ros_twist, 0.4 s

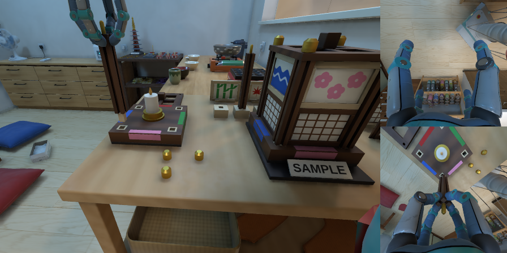R 498 -165 213, 0 -1 -100, -71 71 0, 11, tips 0 -12 122, 12 0 122, 0 12 122, -12 0 122. L 337 382 332, 0 0 -100, 0 -100 0, 126, tips 0 73 123, 73 0 123, 0 -73 123, -73 0 123. Base. Head -41 30. Camera 146 -59 229, 66 -57 -50, -65 -76 0

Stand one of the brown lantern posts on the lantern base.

right_twist: {linear: {x: 0.011, y: 0.012, z: -0.016}, angular: {x: 0.00, y: 0.00, z: 0.00}}
right_gripper: {position: 0.000}
right_thumb: {thumb_x: 0.000, thumb_y: 0.000, thumb_z: 0.000}
right_index: {index_x: 0.000, index_y: 0.000, index_z: 0.000}
right_middle: {middle_x: 0.000, middle_y: 0.000, middle_z: 0.000}
right_ring: {ring_x: 0.000, ring_y: 0.000, ring_z: 0.000}
left_twist: {linear: {x: 0.001, y: 0.000, z: 0.000}, angular: {x: 0.00, y: 0.00, z: 0.00}}
left_gripper: {position: 0.126}
left_thumb: {thumb_x: 0.000, thumb_y: 0.000, thumb_z: 0.000}
left_index: {index_x: 0.000, index_y: 0.000, index_z: 0.000}
left_middle: {middle_x: 0.000, middle_y: 0.000, middle_z: 0.000}
left_ring: {ring_x: 0.000, ring_y: 0.000, ring_z: 0.000}
cmd_vel: {linear: {x: 0.000, y: 0.000}, angular: {z: 0.000}}
head: {pan: 0.00, tilt: 0.00}
